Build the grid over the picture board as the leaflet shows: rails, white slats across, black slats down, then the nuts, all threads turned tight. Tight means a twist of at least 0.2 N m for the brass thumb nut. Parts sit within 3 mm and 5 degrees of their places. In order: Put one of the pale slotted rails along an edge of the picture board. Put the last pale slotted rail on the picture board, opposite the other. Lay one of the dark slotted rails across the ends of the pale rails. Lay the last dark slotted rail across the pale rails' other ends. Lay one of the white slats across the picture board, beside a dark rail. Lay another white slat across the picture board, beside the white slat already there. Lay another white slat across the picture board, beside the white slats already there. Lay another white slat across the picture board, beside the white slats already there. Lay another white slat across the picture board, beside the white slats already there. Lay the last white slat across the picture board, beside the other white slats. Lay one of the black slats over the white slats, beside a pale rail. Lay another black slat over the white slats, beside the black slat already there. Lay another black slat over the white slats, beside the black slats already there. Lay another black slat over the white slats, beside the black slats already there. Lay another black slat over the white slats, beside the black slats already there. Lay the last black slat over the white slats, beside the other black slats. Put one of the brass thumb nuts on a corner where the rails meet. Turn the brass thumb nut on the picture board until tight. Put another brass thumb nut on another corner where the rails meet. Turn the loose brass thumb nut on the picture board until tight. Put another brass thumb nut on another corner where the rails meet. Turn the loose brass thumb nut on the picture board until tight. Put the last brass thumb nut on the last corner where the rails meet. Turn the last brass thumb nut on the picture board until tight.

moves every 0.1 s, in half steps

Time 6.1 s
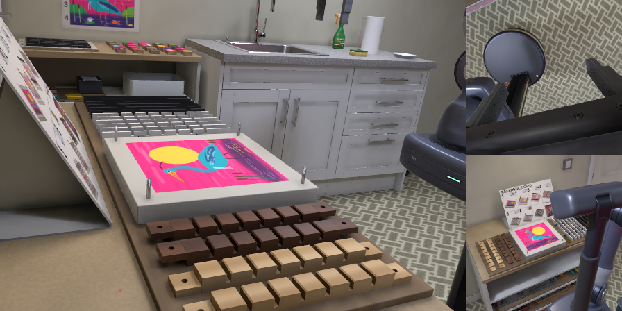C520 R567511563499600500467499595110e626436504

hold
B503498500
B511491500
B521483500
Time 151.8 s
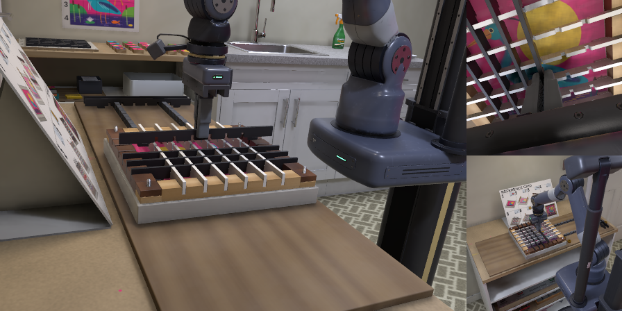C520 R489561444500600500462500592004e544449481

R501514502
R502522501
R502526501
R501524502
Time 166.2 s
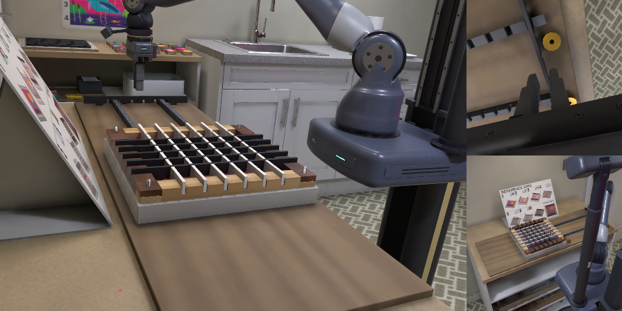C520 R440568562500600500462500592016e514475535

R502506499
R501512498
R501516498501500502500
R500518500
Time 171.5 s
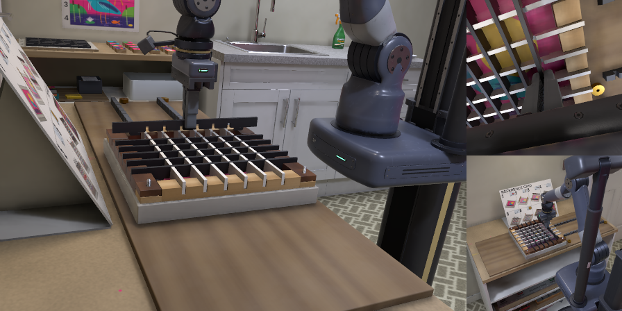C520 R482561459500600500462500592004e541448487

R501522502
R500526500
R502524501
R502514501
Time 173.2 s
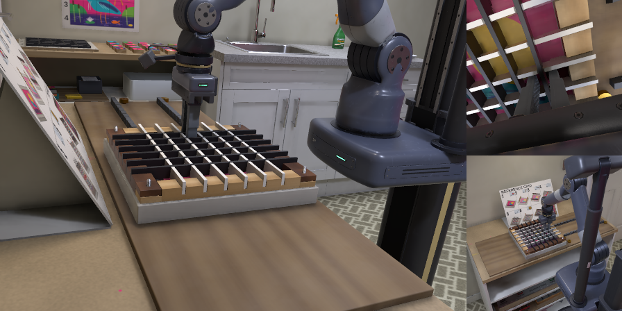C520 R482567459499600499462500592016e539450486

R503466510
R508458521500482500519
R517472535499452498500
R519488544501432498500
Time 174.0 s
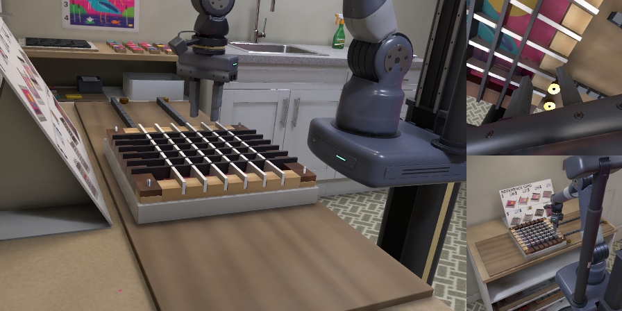C520 R489560474500600500406500535035e547444495

R520502546500426500500
R520506546500426500500
R519510542501428498500
R517514537501438498500
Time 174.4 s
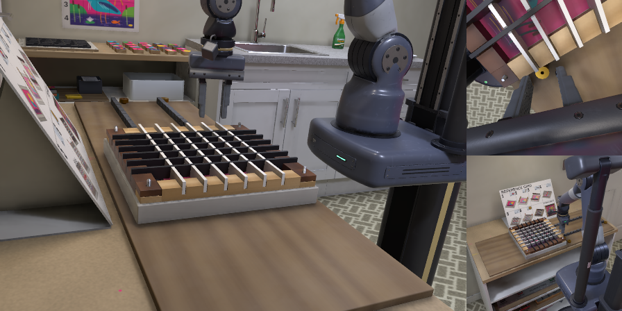C520 R493562484500600500402500481035e549442499

R513518530500450500500
R510522520500468500500
R505522511500486500500
R504518505
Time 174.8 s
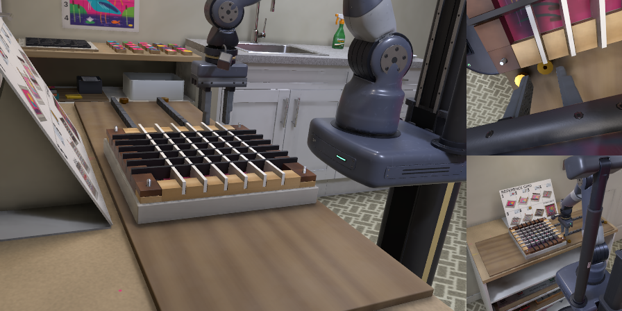C520 R495567488500600500408500461035e548443500

hold
R501500502
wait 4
R500498500
hold
R500500500
hold
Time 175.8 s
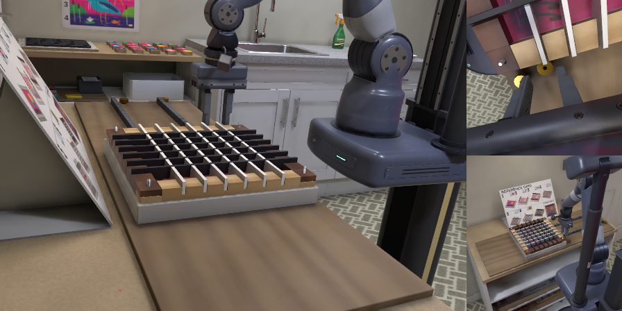C520 R495568488500600500408500462035e547443500

hold
R500510500
R500522500
R499528502
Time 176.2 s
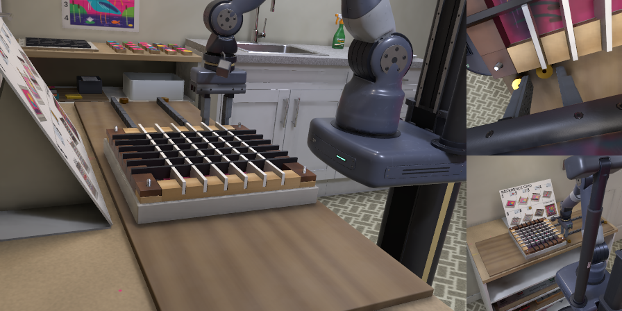C520 R495571488500600500408500462035e545444499

R499526502499500502500
R500530500
R502532499
R502524501
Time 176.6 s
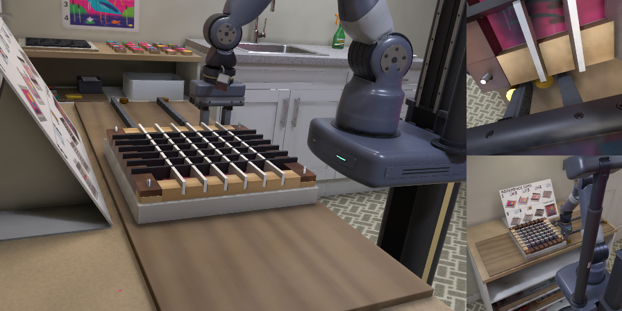C520 R494578488499600500408499462035e540447498

hold
R501500502
R500500500500500500465
hold
hold
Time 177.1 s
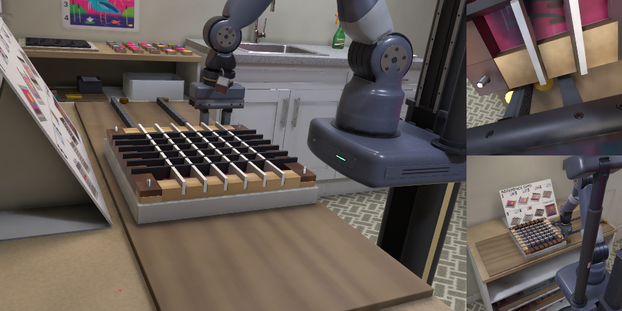C520 R494578488499600500408499462035e539448498

hold
hold
hold
hold
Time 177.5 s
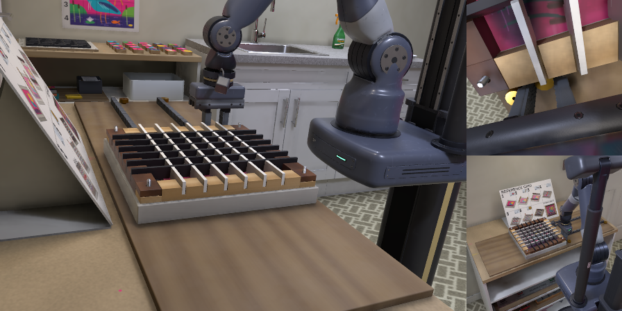C520 R494578488499600500408499462025e539448498

hold
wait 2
R501474502
R502448499
R508426491500498500500
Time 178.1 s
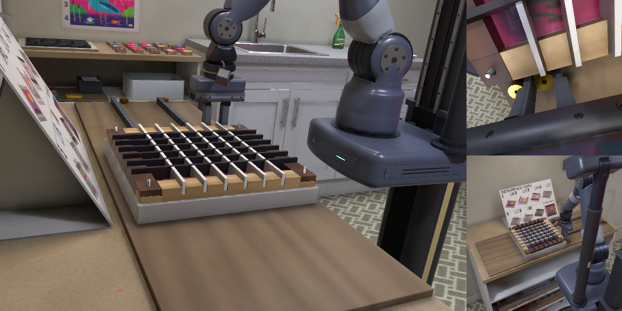C520 R494573488499600500408499462025e543445499

R513416480500492500500
R527434457500468500500
R543460433499440498500
R550480421499428498500
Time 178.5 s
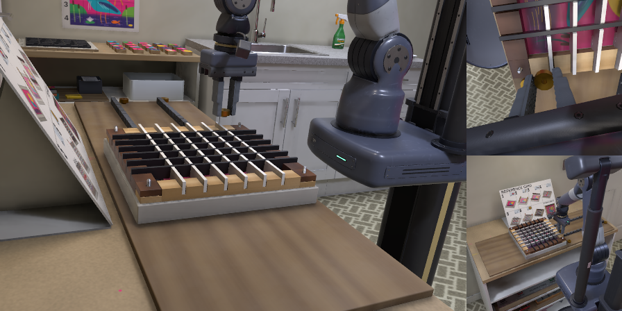C520 R500559478499600500420499440025e556439498

R550486416500424500500
R551490418500426500500
R552490416499426498500
R550492416499426498500
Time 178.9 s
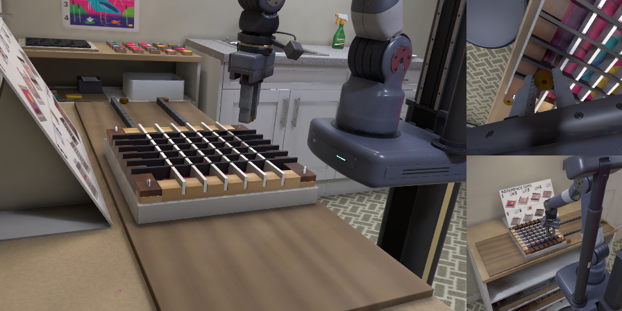C520 R511556459499600501465500406025e562438493

R550492416499424498500
R550490416499424498500
R548490417498428499500
R549492419498430499500
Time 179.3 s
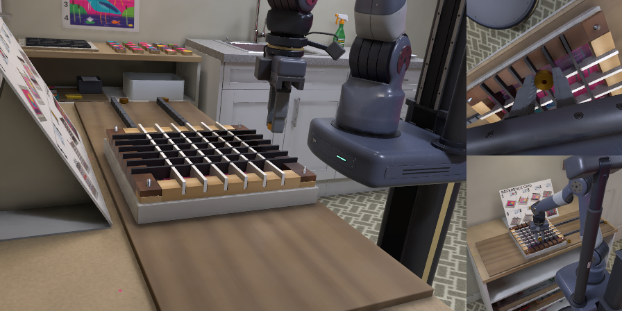C520 R523554440499600501521501402025e566439487

R545492426499434498500
R538492437499442498500
R529494450499454498500
R522496462499466498500
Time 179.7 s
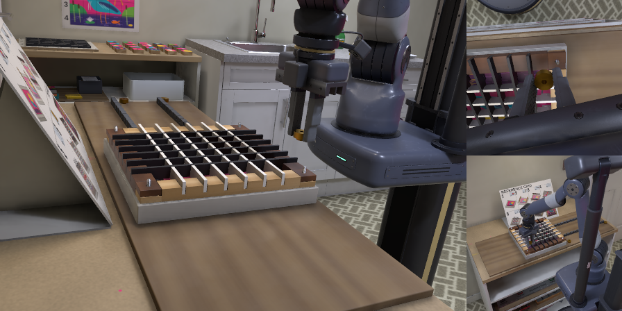C520 R531552425500600501561501421025e567440480

R514498475498478499500
R507498489498490501500
hold
hold
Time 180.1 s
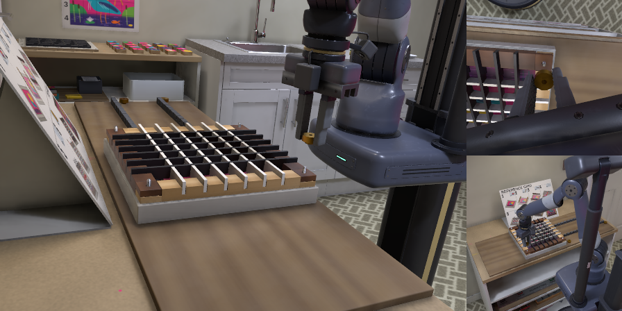C520 R533552422500600500569500427025e568441479

hold
hold
hold
R499498504
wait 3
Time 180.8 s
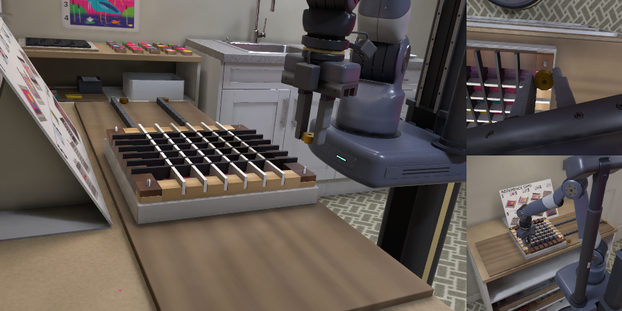C520 R533552422500600500568500427025e568441479

R499518502
R499534502
R501540502
R501538502498500501500
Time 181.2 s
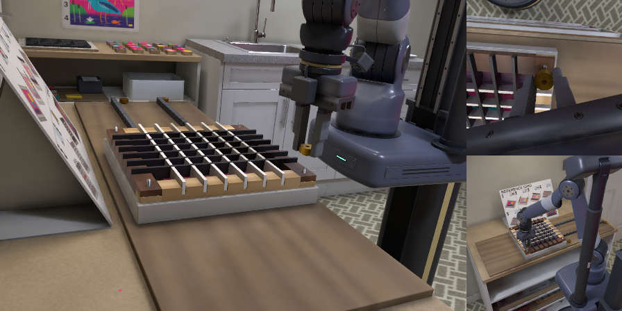C520 R533558422500600500568500427025e566442476

R501528502
R501516502
R501512502
R501510502
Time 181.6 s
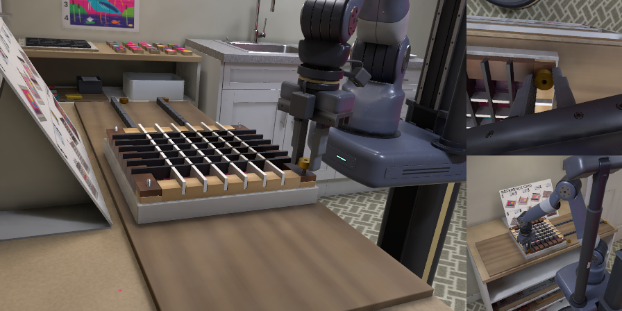C520 R533563422500600500568500427025e564444473

R501506502
hold
hold
R499502502500546500500
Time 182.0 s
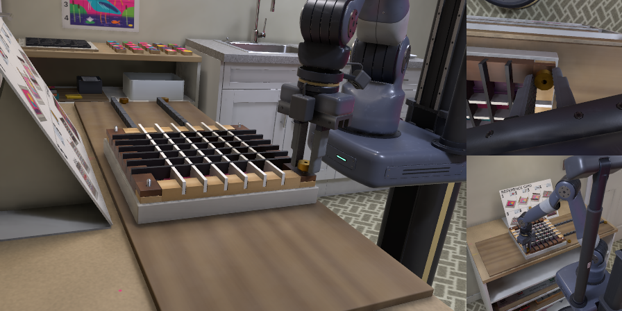C520 R533564422500600499565500424025e564444472

R499502502500592500500
R499502502500606500500
R499502502500610500500
R499502502501610502500
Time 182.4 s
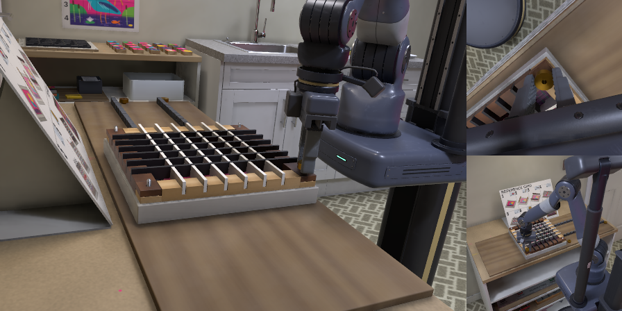C520 R533564422500600499490499400025e564444472

R499502502501610502500
R499502502500612500500
R499502502500608500500
R499502502500610500500
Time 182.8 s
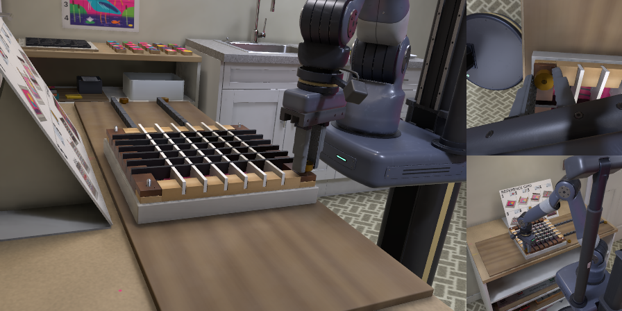C520 R533564422500600499420500440025e564444472

R499502502500610500500
R499502502501610502500
R499502502501608502500
R499502504500608500500
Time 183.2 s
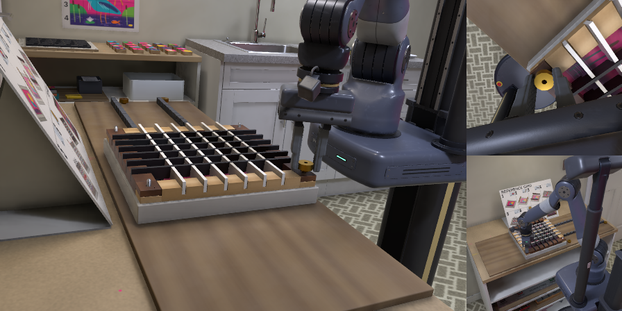C520 R533564422500600499402500518025e564444472

R499502504500612500500
R499502504500612500500
R499502504500610500500
R499502502501610502500
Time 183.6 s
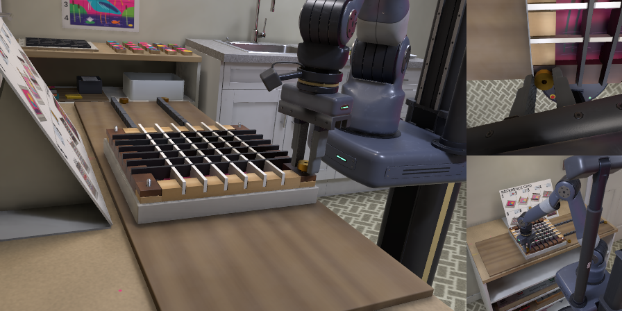C520 R533564422500600499447501585025e564444472

R501502502501610502500
R501502502500610500500
R501502502500610500500
R499502502500610500500
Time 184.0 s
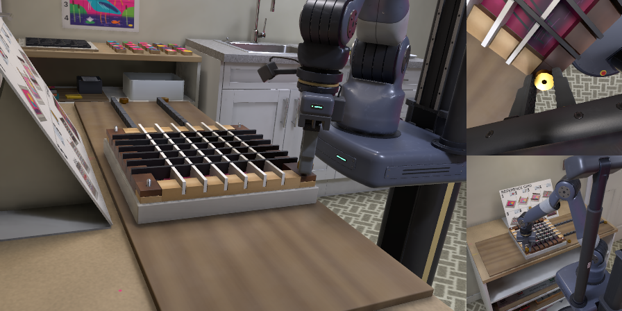C520 R533564422500600499527501596025e564444472

R501502502500610500500
R501502502501608502500
R501502502500610500500
R501502502500610500500
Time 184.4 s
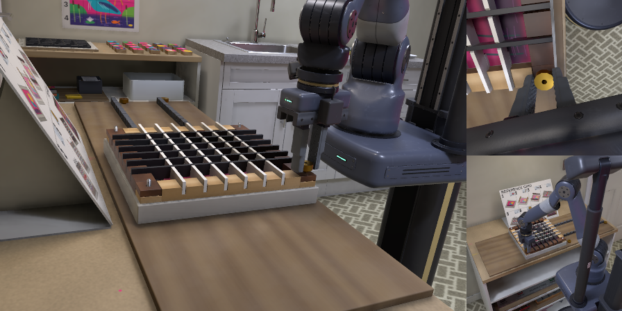C520 R533564422500600499589500546025e564444472

R501502502500610500500
R501502502500610500500
R499502502501600502500
R499502502501564502500
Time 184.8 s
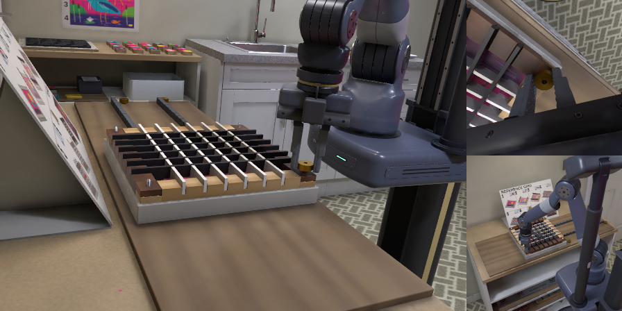C520 R533564422500600500596500472025e564444472

hold
hold
hold
R499502502500500500510
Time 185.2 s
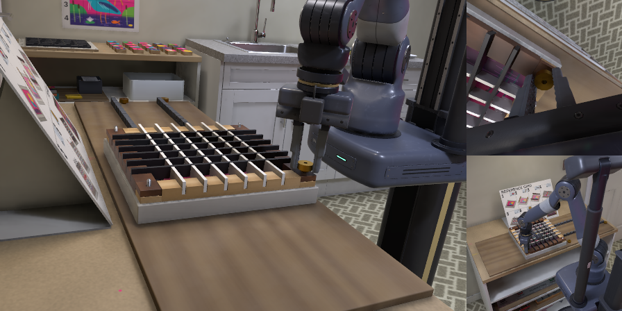C520 R533564422500600499595500468026e564444472

R499502502500500500508
R501500502
hold
R501498502500476500500
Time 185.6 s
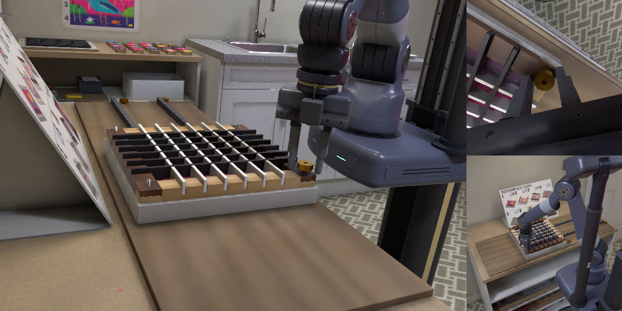C520 R533565422500600500595500470033e564444472

R501498502500432500500
R501498502500402500500
R501498502500392500500
R499500502500390500500
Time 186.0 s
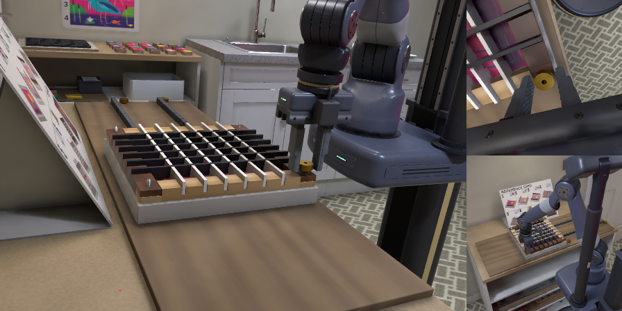C520 R533565422500600500591500542033e564444472

R499500502500392500500
R501500502499390498500
R501498502499392498500
R499498502500390500500
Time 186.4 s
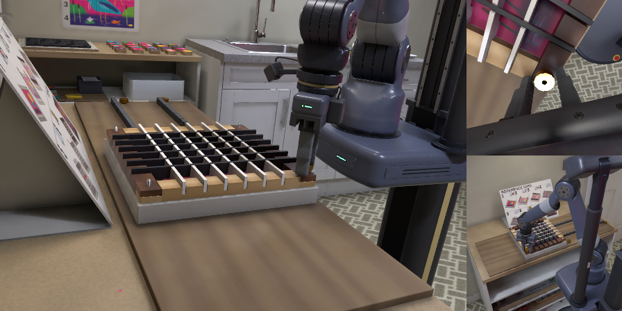C520 R533565422500600500530500595033e564444472

R501498502500390500500
R501500504500390500500
R501500504500390500500
R501498502500394500500
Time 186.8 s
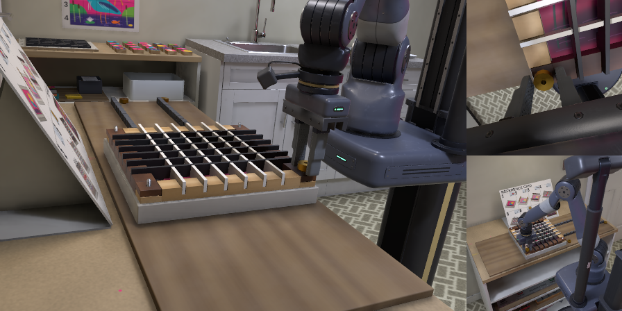C520 R533565422499600499450500586033e564444472

R501498502499392498500
R499498502500390500500
R499500502500392500500
R501500502500390500500
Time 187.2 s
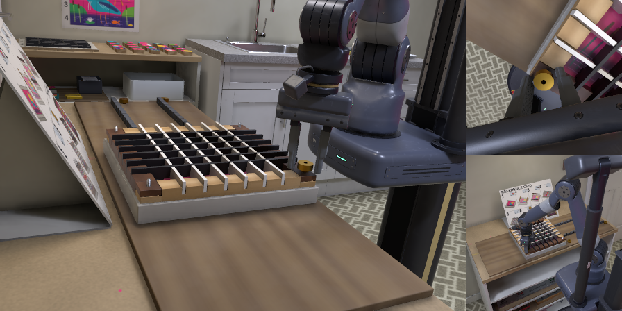C520 R533565422500600499402500520033e564444472

R501498502500392500500
R501498502500392500500
R501500502500392500500
R501500502500390500500
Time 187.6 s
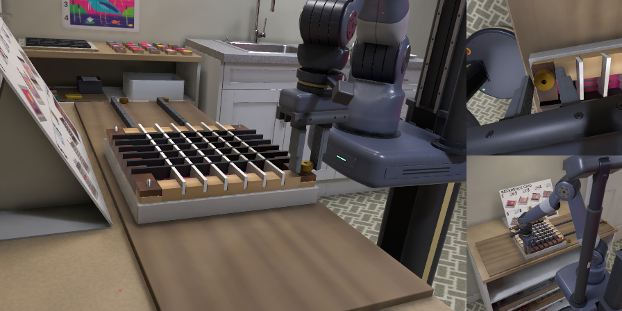C520 R533565422500600499418499442033e564444472

R501498502500390500500
R501498502500390500500
R501498502500390500500
R501500502500390500500
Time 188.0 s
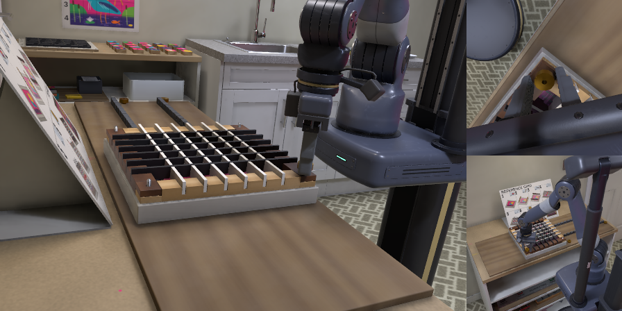C520 R533565422500600499489499401033e564444472

R499500502500390500500
R499498502500390500500
R501498502500392500500
R501498502500416500500
